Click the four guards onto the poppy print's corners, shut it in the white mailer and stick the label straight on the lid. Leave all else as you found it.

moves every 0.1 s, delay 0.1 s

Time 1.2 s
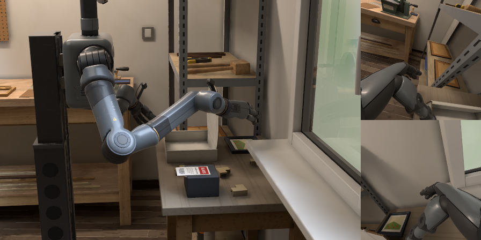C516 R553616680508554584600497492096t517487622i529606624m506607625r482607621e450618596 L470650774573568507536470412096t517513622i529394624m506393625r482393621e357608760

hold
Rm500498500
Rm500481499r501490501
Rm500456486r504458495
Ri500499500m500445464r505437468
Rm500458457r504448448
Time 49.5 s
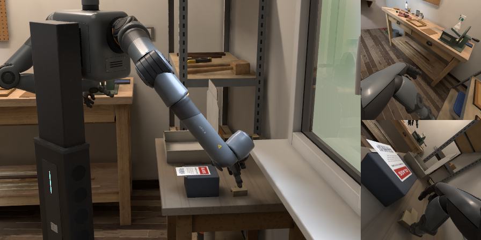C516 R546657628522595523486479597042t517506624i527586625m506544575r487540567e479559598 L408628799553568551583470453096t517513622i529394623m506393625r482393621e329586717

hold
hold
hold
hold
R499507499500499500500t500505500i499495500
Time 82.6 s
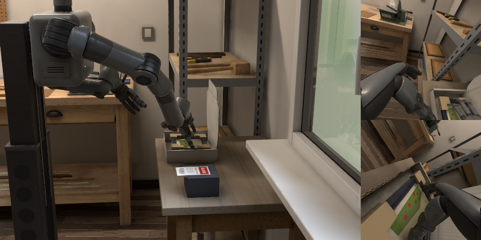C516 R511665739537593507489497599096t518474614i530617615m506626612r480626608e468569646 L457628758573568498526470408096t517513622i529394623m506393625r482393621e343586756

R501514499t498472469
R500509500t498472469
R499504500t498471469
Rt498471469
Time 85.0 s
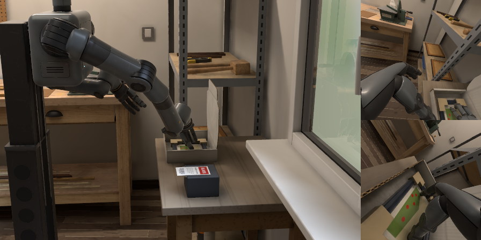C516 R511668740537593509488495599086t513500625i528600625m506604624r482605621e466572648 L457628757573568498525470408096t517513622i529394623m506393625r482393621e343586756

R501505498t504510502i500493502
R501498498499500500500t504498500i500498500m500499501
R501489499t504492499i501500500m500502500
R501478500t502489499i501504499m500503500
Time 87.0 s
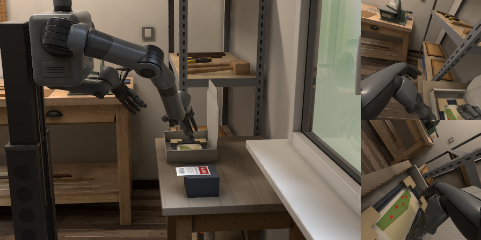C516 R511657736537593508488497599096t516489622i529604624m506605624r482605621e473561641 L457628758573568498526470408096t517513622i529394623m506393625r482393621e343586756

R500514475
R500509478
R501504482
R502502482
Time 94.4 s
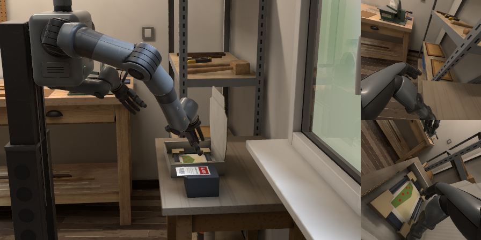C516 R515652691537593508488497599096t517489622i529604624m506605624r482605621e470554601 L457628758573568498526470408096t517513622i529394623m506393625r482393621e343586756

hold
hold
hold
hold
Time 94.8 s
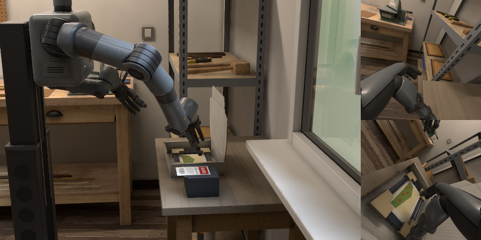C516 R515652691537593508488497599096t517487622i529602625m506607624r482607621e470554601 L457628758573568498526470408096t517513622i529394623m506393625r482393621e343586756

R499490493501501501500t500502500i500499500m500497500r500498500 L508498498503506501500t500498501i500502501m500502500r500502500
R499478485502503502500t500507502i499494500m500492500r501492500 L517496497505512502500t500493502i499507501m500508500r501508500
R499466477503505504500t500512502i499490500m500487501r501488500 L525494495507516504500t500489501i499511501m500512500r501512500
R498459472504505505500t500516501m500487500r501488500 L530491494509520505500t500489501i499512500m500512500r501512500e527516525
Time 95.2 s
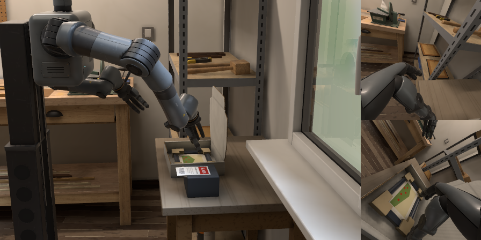C516 R514643685534593509492493599087t517494623i528595626m506599625r483599621e468547594 L464626756570571492512477403088t517506624i528402625m506401625r483401621e348589760

R499453468504506505500i499492499m500488500r501488500 L534489493510522505500t500488500i499511500m500512500r501512500e532515529
R500451467504508505500t500509500i499490500m500488500r501488500 L535487494511522505500t500489500i499512500m500512500r501512500e536514527
R505452468505513506500t500510500i499490500m500488500r501488500 L536485494511521505500t500488500i499512500m500512500r501512500e540513525
R512455469506517506500t500513500i499489500m500488500r501488500 L537483492511521506500t500488500i499512500m500512500r501512500e544512524
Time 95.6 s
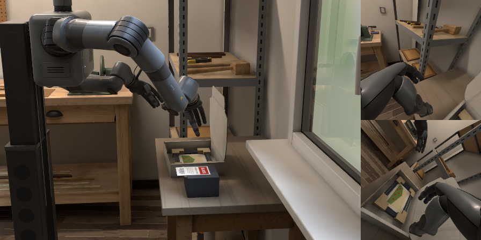C516 R514622671529595511507486599059t517508624i527583625m506584625r484584621e459530581 L479621753560578482480493402059t517492624i527417625m506416625r484416621e364596772

R520461473506521506500i499489500m500488500r501488500 L540480492511521506500t500489500i499512500m500512500r501512500e550510523
R525469478505524506500t500509500i500495500m500495500r500495500 L541478492511521506500t500491500i500505500m500505500r500505500e554508522
R528476484505526505500t500502500i500495500m500495500r500495500 L542476492512521506500t500493500i500505500m500505500r500505500e557504520
R530480488505526504500t500502500 L542476493512521506500t500497500m500503500e557498518
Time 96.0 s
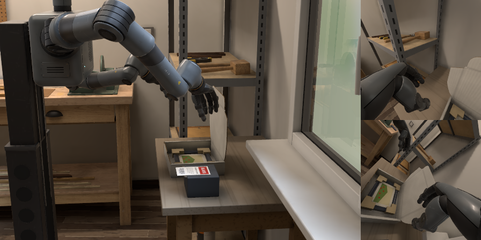C516 R524607661525596510542480589038t517520624i526574625m506574625r485574621e453522576 L497612749546587480450506414037t517480624i526427625m506426625r485426621e388599782

R530483490504526503500m500499500 L540479493511521506500t500501500i500501500m500501500e552493516
R528485492504526503500t500510498i499493498m500497499 L537484492510522505500t500495499i500504499m500502499e544489514
R524488497504525505500t500501500i500499500m500499500 L535488493510523505500t500498500i500501500m500501500e538486514
R520492502505525506500t500501500i500501500e510495512 L533491494509523505500t500495499i500503500m500502500e534484513
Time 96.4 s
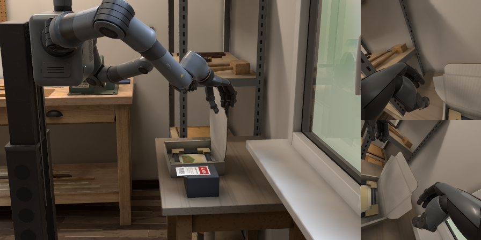C516 R537601657522597508574478564028t517525623i525568624m506570624r485572621e454520578 L513605745531593482424513437031t517477623i526430624m506429624r485428621e409595788

R515497508505525506500e513499513 L532494494508523504500t500501500i500499500m500500501e530483511
R511500513506525507500e514502515 L531497494508523504500i500499500e528482509
R506504518506524508500e516503518 L529500494507522504500
R502507520506522508500e516507518 L526501495506521504500
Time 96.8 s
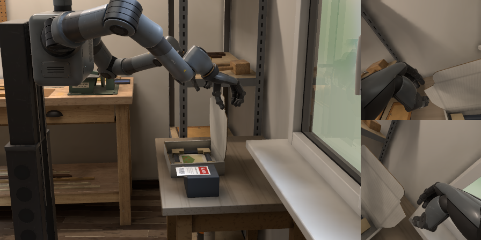C516 R541600661515598510593483534032t517523623i526571625m506571625r485572621e458519583 L525603743520597485407513464031t517477623i526430624m506429625r485428621e420589791

R499507519506517506500e513506516 L520502496505517503500
R498506515504512504500 L513502497503512502500
R498503508502506502500 L506501498502506501500
L501500499
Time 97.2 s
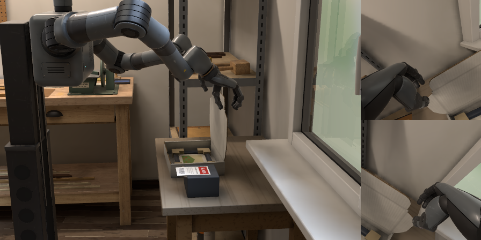C516 R541603669509598515599490510032t517523623i526571625m506571625r485572621e465522591 L533603742512599488401510488032t517477623i526430625m506428625r485428621e429583792

R499500500500500500500
hold
hold
hold
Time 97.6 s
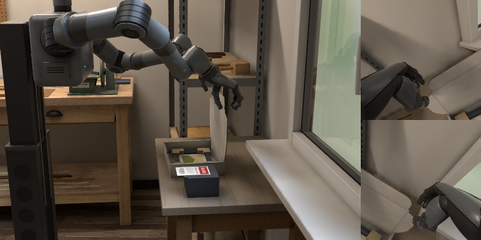C516 R541603669509598515599490509032t517523623i526571625m506571625r485572621e465522591 L533603741512598488401511488032t517477623i526430625m506428625r485428621e429583792

R498508505t500505500i500495500m500495500r500495500 L499510497t500496500i500505500m500506499r500505500
R496517509 L498519493499501501500
R497523509i500495500m500495500r500495500 L498524493t500496500i500505500m500506500r500505500
R499524506t500504500i500495500m500495500r500495500 L499525495t500496500i500505500m500505500r500505500
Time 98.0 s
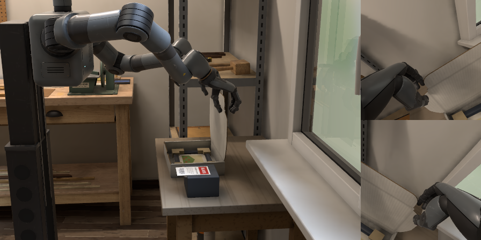C516 R540610672509598515599490510022t517527623i525566625m506566625r486567621e467527593 L532610739511598487401510488023t517474623i525434625m506434624r486433621e428586791

R499522503i500495500m500495500r500495500 L499522498i500505500m500505500r500505500
R499518501t500504500i500495500m500495500r500495500 L500517500t500497500i500505500m500505500r500505500
R499510500t500504500i499495500m500495500r500495500 L499510500t500496500i500505500m500505500r500505500
Rt500504500i499495500m500495500r500495500 L499503500i500505500m500505500r500505500
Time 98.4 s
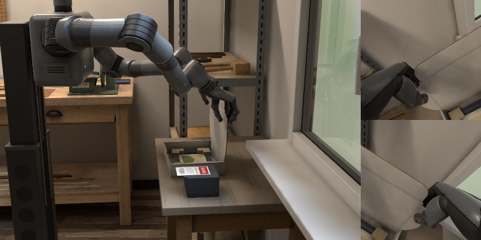C516 R540617673509598515599490510012t517532624i525560625m506560625r486561621e468532594 L532618739511599487401510488013t517470623i525440625m506440625r486439621e426588790

Rt500504500i499494500m500494500r500495500 Lt500496500i500505500m500505500r500505500
Rt500504500i499494500m500494500r500495500 Lt500496500i499505500m500505500r500506500
Rt500504500i499494500m500494500r500495500 L500500500t500496500i499506500m500505500r501506500
R500500499500502500500r500495500 L500500500500499500500t500496500m500501500
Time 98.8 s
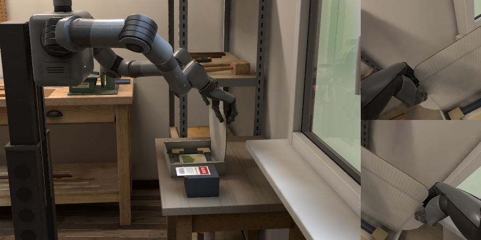C516 R540617673509598515599490510002t517535624i524554625m506553625r487555621e468532594 L532618739511598487401510488003t517465623i524446625m506446625r487446621e426588790

R497501499500507501500t500503499i500498499m500500499r501493500e502497504 L497500500500494501500t500496500i500501499
R494501499500512502500t500508497i500497498m500499498 L494501499499488501500t499500500i500503499m500501499
R493501498500516502500t501511496i500496497m500498498r500497499 L492501499498483502500t500496499i500504499m500503499r500502499
R492502499501519503500r500496498 L492501499498481503500t501492497i499506498m500504499r500503499
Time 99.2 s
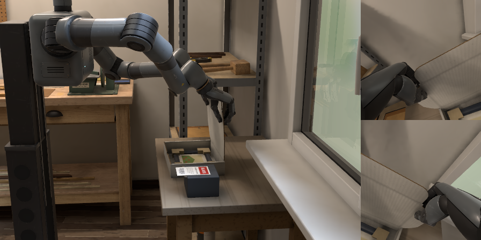C516 R538617672509599514599492493000t517535624i524551624m506552624r487552622e469532595 L530618739512598487404508472001t517465624i524448625m506447625r487447622e426591787

R491502499502520503500t501512496i500497499 L492502499498480503500t501489496i499506498m500504499r500504498
R491502498503520503500t501511497e504503509 L491502499497480502500
R491502499503520503500e504502508 L491502499496481502500t502488496
R491503499504519503500e503504507 L491503499495481502500i500503499e502508488
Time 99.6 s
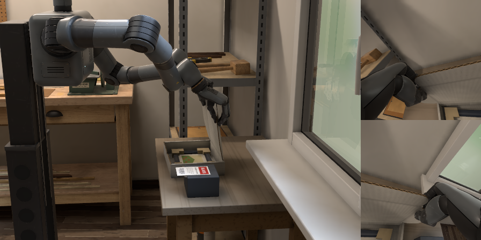C516 R534618672509598515593497464000t516535624i524550624m506552624r487553623e471533599 L526618738512598486416503445000t516465623i524451624m506448625r487446622e426596780

R491503499506519503500i500499500 L491503499494480502500
R491503499506519503500 L491503499493481502500
R491504500507519502500 L492504499492481501500
R491504500508519502500i500497499r501493497 L491504498492482501500
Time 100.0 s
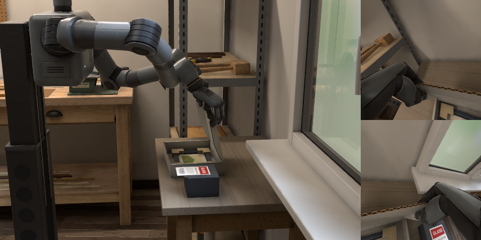C516 R530619671511597522579504439000t517536624i524551624m506553624r487553623e471536599 L523619738515597480436494424000t516465623i524451624m506448625r487446622e426600774

R491505500509518503500e500506500 L491504498491482500500
R491505500509517503500 L492504498491482500500
R492505500508515502500 L493505498492485500500
R494504501506512502500 L495504498493489500500
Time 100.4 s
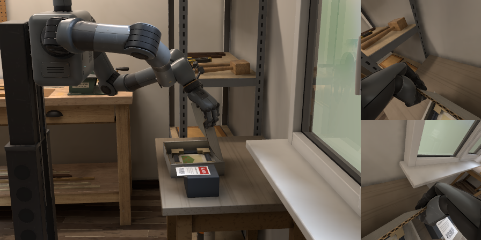C516 R527620671517594531561515422000t517536624i524552624m506553624r487552622e471539598 L519620737522594473457484411000t516465623i524450624m506447625r487446622e423604768

R496503501 L497503499
R498503501501502502500
L500502499499500501500
hold
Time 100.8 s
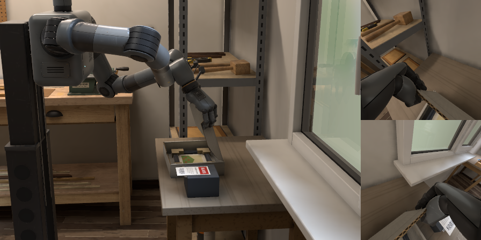C516 R526620671518593532556517419000t517536624i524552625m506553624r487552622e471540598 L518621737523593471461482410000t517465623i524450625m506447625r487446622e422605767

hold
R502502502499496504500t502508498i500497499m500498500r500495498 L503502499500504502500t502491498i500502500r500503499
R505501502498491505500t501503500i500499500m500499500r500498499 L506502499501508504500t501497500i500501500m500501500r500501500e508494507
R508500502497487506500t500499500i500501500m500501500r500501500 L510501500501513506500t500501500i500500499m500499500r500499500
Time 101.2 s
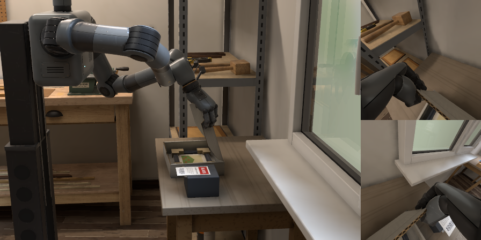C516 R527620671514594532561518423001t517536624i524552625m506553625r487552622e471539598 L519620737520594471457482411001t517465624i524449625m506447625r487446622e424604768

R511500502496484507500t500499500i500501500r500502500 L512501501501517507500t500501500i500498500m500498500r500498500
R513500502496482508500t500499499i500502499m500502499r500502500 L513501502502518507500t500502499i500496500m500498500r500498500
R514499502496481507500t500498500i500502500m500503500r500502500e502490505 L514500502503519507500t500502500i500498500m500497500r500497500e508495505
R513499502496481507500t500495500i501508500m500508500r499508500 L514499501503519507500t500505500i501494500m500493500r499492500e517488508
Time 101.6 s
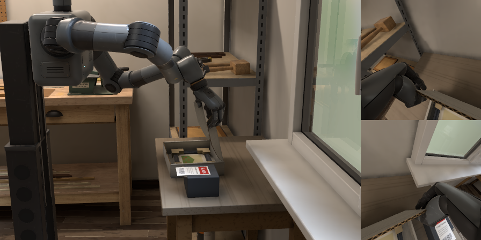C516 R531619671497596528577520439005t516533624i524554624m506555624r487555623e471536599 L524620738502596472438479425006t516468623i524446625m506445625r487443622e430600771

R511497502496482506500t500488499i501513500m500513500r498516498 L512497501502517507500t501511500i501487500m500486500r499487499
R507487500497489503500t501481499i502516500m500516500r498521498 L506488503501511504500t501512500m500489500
R502476498498494500500t501476498i502518500m500517500r498517499 L501478504502504500500t501510500m500494500r500495499
R497471502499490494500t500486499i501514500m500513500r499511500 L498471506505505495500t500502500
